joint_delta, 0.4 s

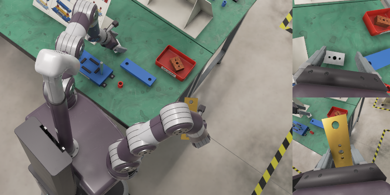R joints 30 18 6 134 78 40 34, 405 -228 275, 46 46 -76, 71 -70 0, 56. L joints 30 54 21 94 124 34 13, 531 337 75, 64 -17 -75, -26 -96 0, 92. Torso joints 829. Base. Camera -300 -459 1802, 37 25 -89, 72 -69 11

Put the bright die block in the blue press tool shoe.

R501498499501499502501490 L536501500502469502500500 B500500500
